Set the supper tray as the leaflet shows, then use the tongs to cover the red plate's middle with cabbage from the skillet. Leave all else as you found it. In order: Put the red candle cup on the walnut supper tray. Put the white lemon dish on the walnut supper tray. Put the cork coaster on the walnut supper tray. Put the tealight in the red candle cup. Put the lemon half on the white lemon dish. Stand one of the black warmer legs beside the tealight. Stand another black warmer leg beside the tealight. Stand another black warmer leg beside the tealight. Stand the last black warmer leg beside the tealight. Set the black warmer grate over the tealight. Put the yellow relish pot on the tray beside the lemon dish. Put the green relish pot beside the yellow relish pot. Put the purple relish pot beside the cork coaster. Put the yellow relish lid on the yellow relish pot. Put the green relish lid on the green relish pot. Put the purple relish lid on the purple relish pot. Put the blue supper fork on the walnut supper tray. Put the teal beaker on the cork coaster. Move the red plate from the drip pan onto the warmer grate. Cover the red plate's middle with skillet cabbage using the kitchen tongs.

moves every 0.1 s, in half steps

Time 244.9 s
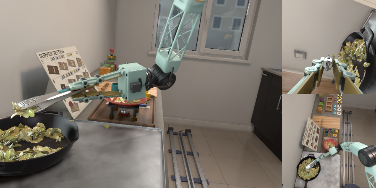C516 R452552421415512449504599515025e547439409

hold
hold
hold
hold
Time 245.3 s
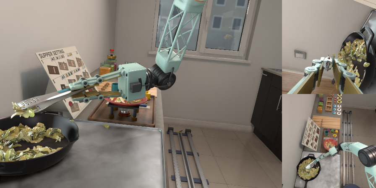C516 R452552421415512449504599515025e547439409

hold
hold
hold
hold
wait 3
